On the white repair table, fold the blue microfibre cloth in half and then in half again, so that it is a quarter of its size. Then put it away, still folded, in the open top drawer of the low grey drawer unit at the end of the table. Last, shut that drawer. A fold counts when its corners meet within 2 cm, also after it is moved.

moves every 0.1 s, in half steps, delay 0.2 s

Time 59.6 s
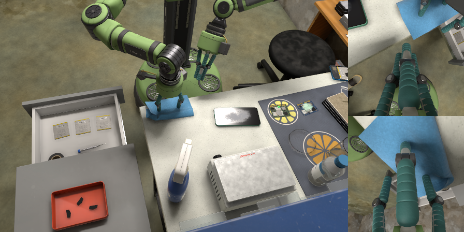C559 R503696381499600505521505402066e448646421 L529683400474578443408461490012e607612445

R494468502495496498500 L495508504489532470500e470474499
R485466501490494495500 L495506504489532470500
R475474503479490491500 L493506505489532472500
R467486504473484487503 L491506505489532472503
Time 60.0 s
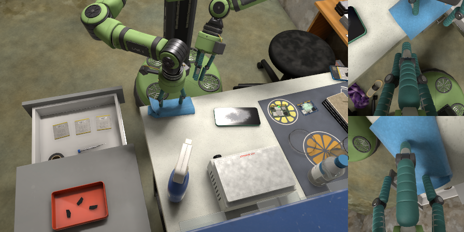C559 R504693384499600504520504402066e447645421 L528684400476578442403478511015e603608445

R463494503469482486500 L493508503491532471500
R460496502466480485500 L493508503489532472500
R461496504466480485500 L495508504489530472500
R459496505466480485500 L495508504489532472503
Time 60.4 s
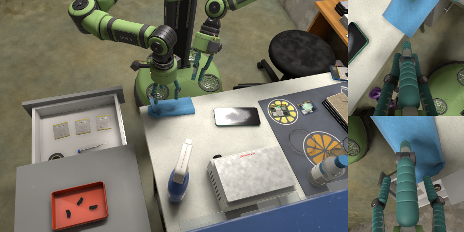C559 R498689384506599489528488405069e436644427 L526685401478578441405498532018e598604445

R461494504466482485500 L493506505489532472500
R459496505466482485503 L493508505489530472500e465478505
R461494504466480485500 L493506505490528474500
R461494504467480487500 L494506502491524476517
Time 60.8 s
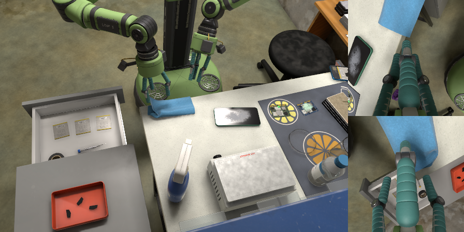C559 R492689385516595472536468413069e422643439 L526687402480577440413514548021e593602445

R465494505470482488500 L491506493494516485500
R472496504475486490500 L487508482495508493535
R482498503485492493500 L479510467496502500500
L474514461496500501535
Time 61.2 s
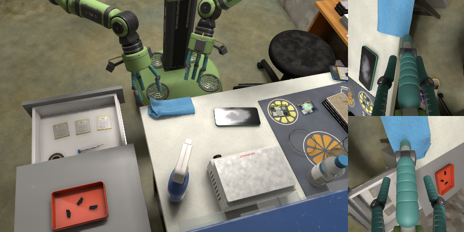C559 R484687386530583453543445429072e411639454 L524688402482576438427532561037e587599446

L474512461496500501500
L480510469
L487504483498500501500
L493502494
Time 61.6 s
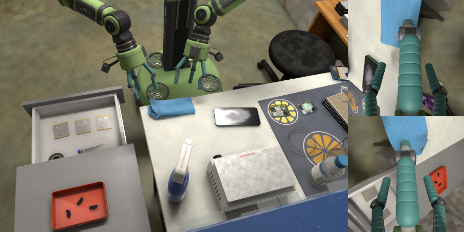C559 R482687387534579449544438434072e408636460 L520690396481575437428533561083e583603444

hold
L500500500
hold
L500502500498500501503
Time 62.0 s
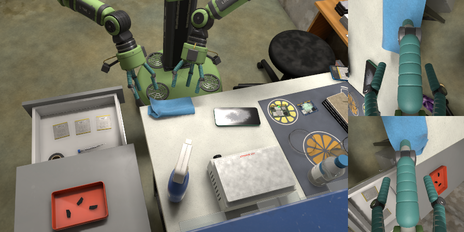C559 R482687387534579449544439434072e408636460 L518691394481575436428534560083e582604443

L500508494
L497520486496500501509e507530489
L494534472494500502500e512560481
L491544460493500503500e510580477
L491536454493500503500e508572482
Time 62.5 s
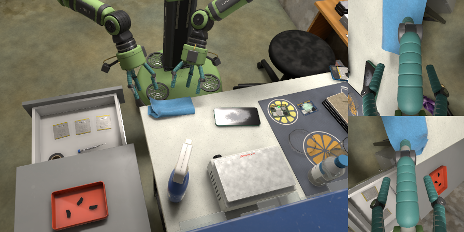C559 R482687387534579449544439434072e408636460 L518692393481574435428534560088e582606443

L489522455e502554489
L490508461e498532494
R500500500500500500503 L490500469500500500487e492518497
R506506498497500499500 L496490489
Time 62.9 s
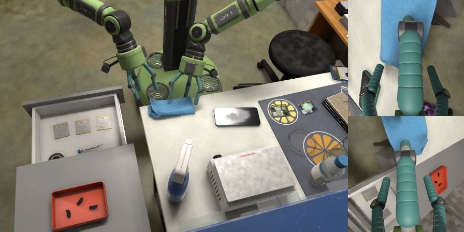C559 R482687387534579449544439434072e408636460 L516699385480571432427535559092e583619439

R515514494495500498509 L502480506500500500471
R531530490492500495500 L506476517
R541540484488500492505 L507466519496500501490
R547542482488500490500 L508460516496498500490
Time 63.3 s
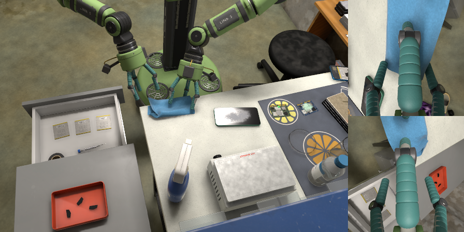C559 R483688386534578448543438435081e408637459 L515699382480572433427535559070e583620439

R546534480488500492500 L510460520496498500460
R539524474492500495500 L511480517497498499467
R530514467 L509492512497500499460
R522506468 L506502511500500500500
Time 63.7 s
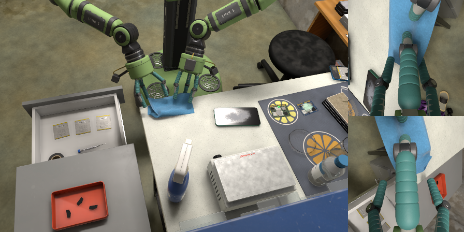C559 R490695383538572442540431440087e411642454 L516694386480571433427535559040e585617440

R517498477500500500489 L504506511
R507488491
R497478503500500500478 L501504504
R493472509
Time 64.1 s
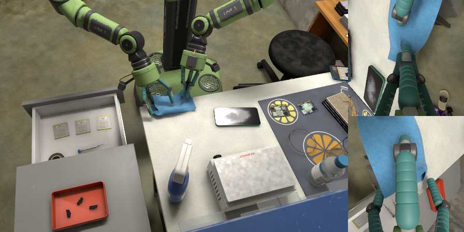C559 R495697377539571441539430441082e415647449 L517693388480571432427535558006e587616440

R491464510496500500476
R492468507496500500500
R491470505496500500476
R491478504
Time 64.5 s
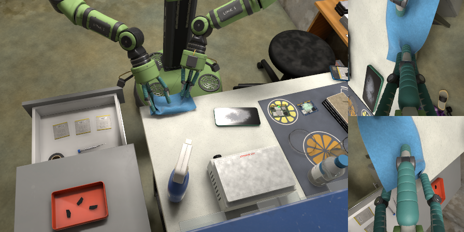C559 R494695380539572442539431440051e414645450 L517694389480571432427535558006e587617440

R490488508497500499480
R492498507
R494500507500500500483
R496504506
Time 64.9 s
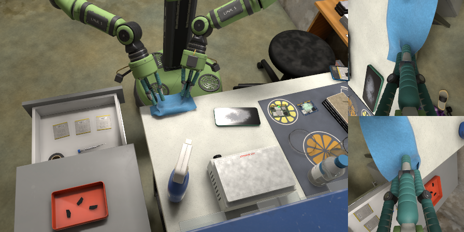C559 R493691381539571441539430441017e412643452 L518694389480571432427535558006e587617440

R496508506
hold
hold
hold
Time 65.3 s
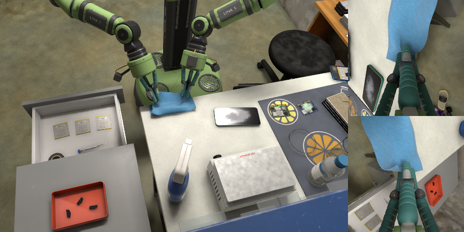C559 R492691382539571441539430441003e411642454 L518694389480571432427535558006e587617440

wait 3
R499496496 L501492497502500499500
R499492492503498501500 L504486494504500499500
R499488487505500502500 L505480490506500498500
R501486485505500502500 L506482487506500498500e500476506
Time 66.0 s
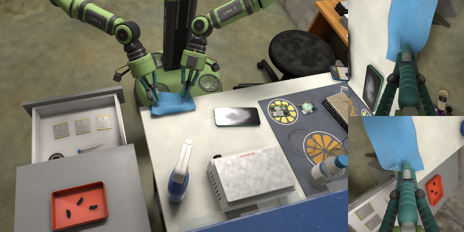C559 R491691382539571441539430441003e411642454 L518694389480571432427535558006e587616440

R500486483503500503500 L505482485506500498500e498474507
R500486483504500505500 L507482485506500498500
R499486481509500507500 L506482483509500496500
R502484478512500508500 L507482478514500497500
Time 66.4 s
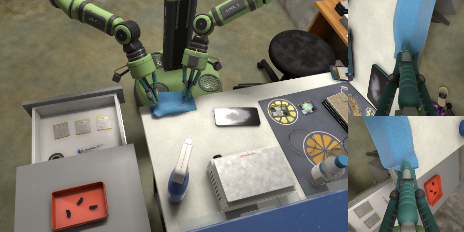C559 R491689380538573443540432439003e412642452 L518691387481573434427535559006e587612441

R503484473514500510500e524496463 L507482474518500495500
R503484473514500510500 L508482471518500495500
R503486473515500511500 L507484474518500495500
R503490475515500511500 L508488476518500495500
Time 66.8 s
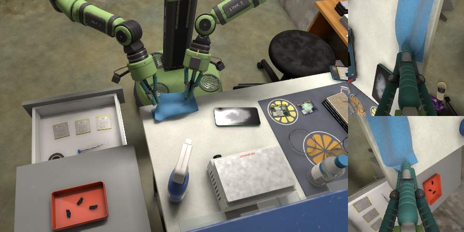C559 R491686375534578448543438435003e416643447 L520687383483578440428531562006e586609442

R503492475515500511500 L507492478518500495500
R502494478514500510500 L505494479518500495500
R501496480514500510500 L506496481518500495500e481512496
R502498482514500510500 L504496483518500495500
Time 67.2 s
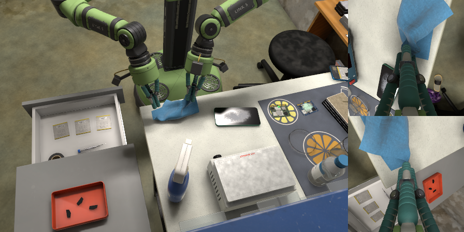C559 R492684371529585456547448429002e421642439 L521684378486585450429527565006e585610441

R501498487515500511500 L504498488518500495500
R503500490514500510500 L503500490516502496500
R500500496509500507500 L500500496512502498500
R499500498
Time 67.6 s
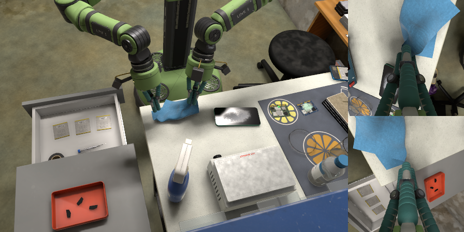C559 R492684367524591465550458425002e427642433 L522684375488591459429521568006e581613440

hold
hold
hold
hold
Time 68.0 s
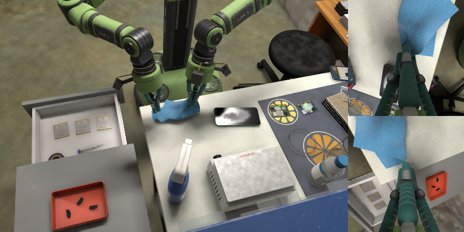C559 R492684367521593469552463423002e429642431 L522684374489593464430518569006e579615440

R495500508499502498510
R486498520497502497517
R471496541492500495500
R460494558486500490531 L501500502498500501500
R458496569485500489500 L497502508492498501500
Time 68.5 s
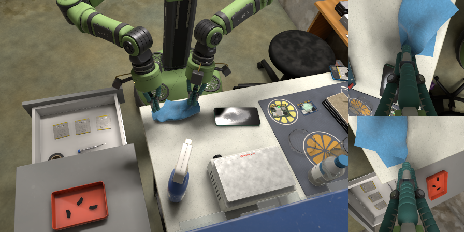C559 R492684367521592468551462423002e428642433 L522684374489593464430518569006e579615440

R464502569485500489540 L492506518484500504500
R482516560482500487540 L487510528479500506500
R499526548480500486540 L485514534475500507500
R510530537482498487524 L484516536473500508500
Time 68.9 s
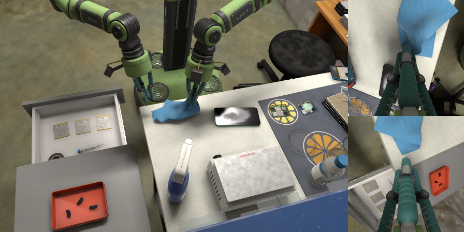C559 R484683379526587459548452427028e415639447 L521684375489591460430521568006e581614440

R512524525488498490500 L484518536475500507500e497470510
R508516514493498494500 L485522534478500509500e491482505
R504506505497500497500 L486522531479500508500
L488522526481500505500
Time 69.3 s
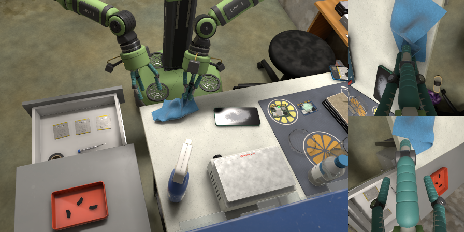C559 R485688387533580450544440433072e410637456 L519687382485582445429529564006e583608442

L489516521484500504500
L492510514491500504500
hold
L500500500498500501500
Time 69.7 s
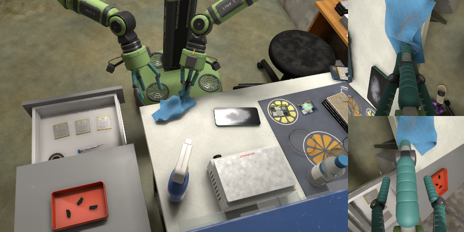C559 R485688388534579449544438434072e409637457 L517691387481575436428534560006e582608442

hold
hold
L500500500
hold
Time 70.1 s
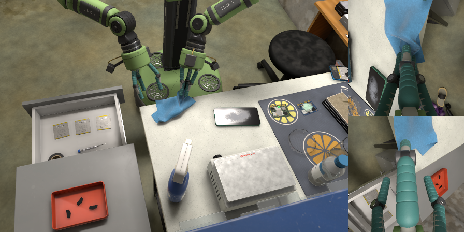C559 R485688388534579449544438434072e409637457 L516691388481573434427534560006e582609442

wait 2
R505502502 L505502509
R508504505497500499500 L513502517498500501500
R514504508 L520504524496500501500
R514504508497500499500 L521504526496500501500
R515504507 L519504527496500501500e516496503
R514506508497500499500 L517504523
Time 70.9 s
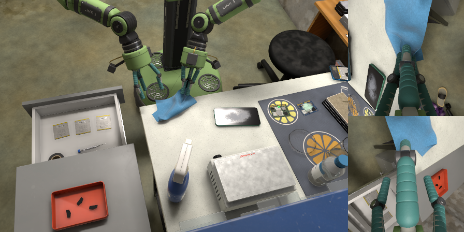C559 R486689388534578448543438435072e409638457 L517691390480573434427534559006e584609442

R514504508 L512502515
R514504508497500497500
hold
hold
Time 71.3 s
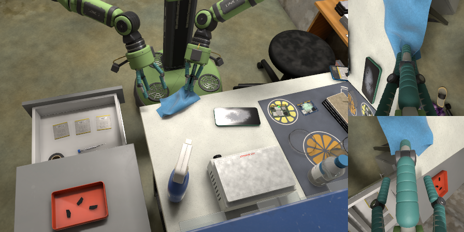C559 R489690390535577447543437436072e410639456 L521692395480571433427535559006e587609442

hold
L500500500498500501500
hold
hold
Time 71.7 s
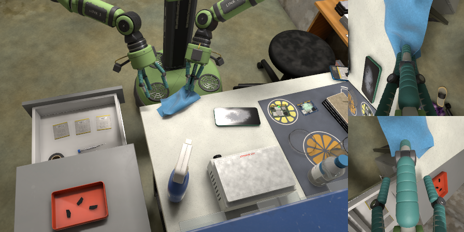C559 R490690390536576446542435436072e410639456 L521692395480571433427535559006e587608442

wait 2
R507508495497500497506
R518516491491498493522
R535532485482496487500
R546542480474496482516
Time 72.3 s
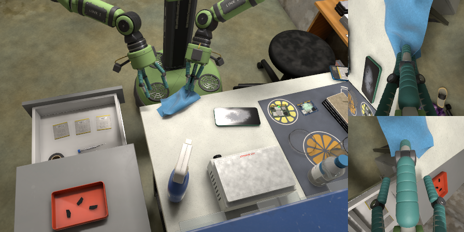C559 R491690390536576446542435437072e410639456 L521692395479571432427535559006e587609442

R552544478474496482500
R550534474479496484500
R542520469488498490500
R534510466
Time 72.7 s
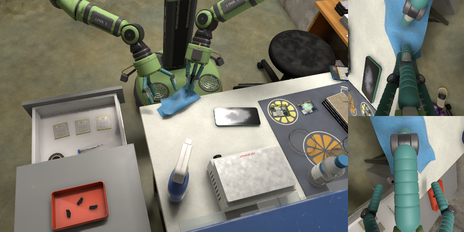C559 R497696387543566438538425446102e412645453 L521692395480571432427535559006e587609442

R527502469497500499500
R522498474500500500492
R510486488501500502500
R500474500503500503475
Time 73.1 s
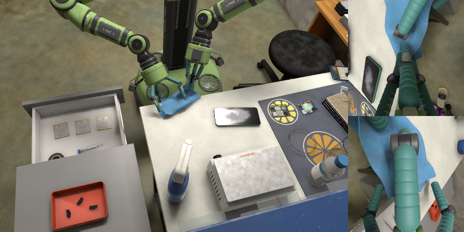C559 R505700380547559434534419452102e417651449 L521692395480571432427535559006e587609442

R489468511503500503500
R487470516503500503490
R487466516504500505490
R486464518505500507490
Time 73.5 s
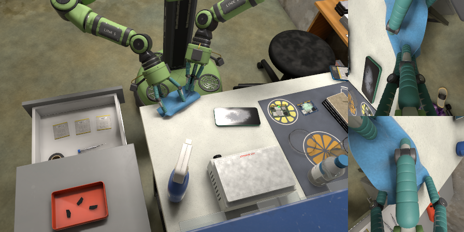C559 R505697380546561436535421450076e417650447 L521692394479571432427535559006e587609442

R488458513504500505490
R489486515509500507490
R493498509509500507460
R495502508509498507460 L499502498
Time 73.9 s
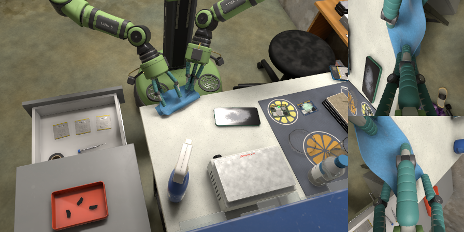C559 R503692383544564438537424447057e415647448 L521692395479570432427535559006e587609442

R495506508507498506460
R496508506506500504479
R497508503
hold
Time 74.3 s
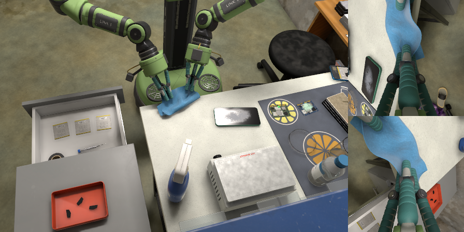C559 R502692385542570442541428444007e415645448 L521692395479571432427535559006e587609442

hold
hold
hold
hold
hold
